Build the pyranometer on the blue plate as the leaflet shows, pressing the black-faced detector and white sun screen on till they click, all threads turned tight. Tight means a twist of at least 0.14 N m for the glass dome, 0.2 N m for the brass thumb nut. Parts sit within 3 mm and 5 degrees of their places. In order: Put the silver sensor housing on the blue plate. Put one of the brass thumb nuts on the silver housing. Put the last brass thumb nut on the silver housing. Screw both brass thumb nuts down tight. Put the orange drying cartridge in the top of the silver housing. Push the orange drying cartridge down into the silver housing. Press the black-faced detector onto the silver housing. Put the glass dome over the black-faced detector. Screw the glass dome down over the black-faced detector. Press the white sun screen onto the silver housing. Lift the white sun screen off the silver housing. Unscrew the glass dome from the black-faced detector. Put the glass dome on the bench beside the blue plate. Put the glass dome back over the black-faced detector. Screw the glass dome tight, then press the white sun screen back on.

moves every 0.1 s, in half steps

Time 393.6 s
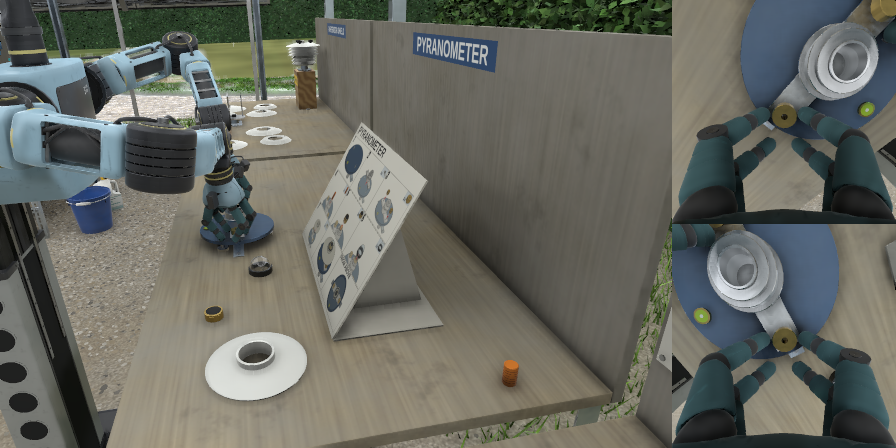C524 R440608496505599515596500471029t518478631i519523631m481518630r481481630e439541413 L432608535508600494438500422029t520522630i519477631m481482629r481518629e394520598

R499438497495500502500t500499500r500496501 L500446500503500504500
R499418493492500503500m500503501r500497501 L501430503m500497501r500503501
R503410479492500503500 L508426511505500504500t500501500
R506414465490500502500 L516432521505500504500
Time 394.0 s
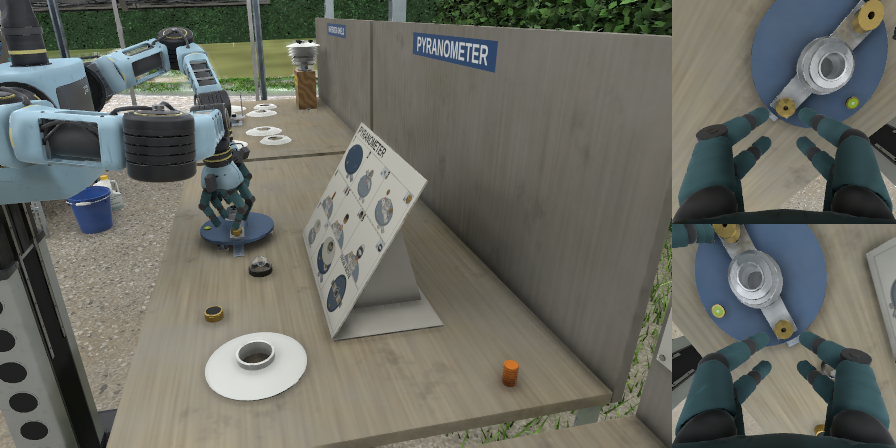C524 R440598495504599512596500471030t518477631i519523631m481523631r481477631e439536413 L432599535506600495438500422030t519523631i519477631m481477631r481523631e392517599

R509428444492500503500 L528444538
R514444427490500502500 L537456551504500506500
R517452406492500503500 L550462567
R521454392490500502500 L556464576505500504500e488494507
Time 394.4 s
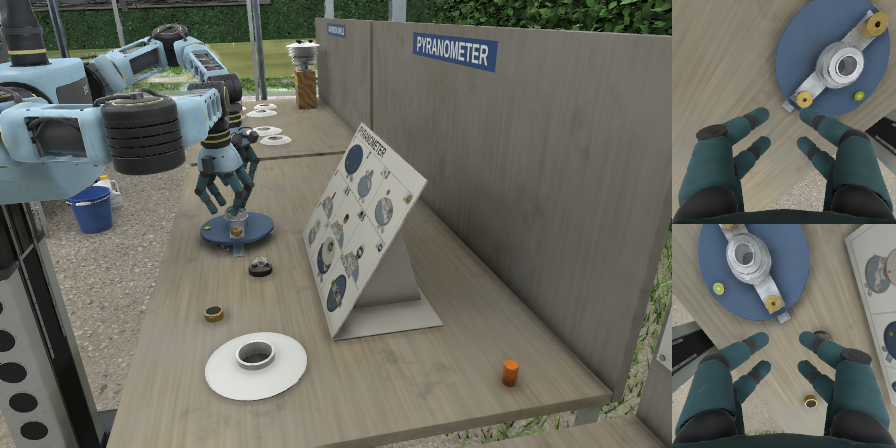C524 R442588485503600507596500471031t518477631i519524631m481524631r481477631e437531405 L438591542504600497438500422031t519524631i519477631m481477631r481523631e389515601

R520452390491500505500 L555464578505500504500
R519450398489500504500 L552464572
R515456418489500504500 L541466558505500504500
R511462441490500502500 L531472542
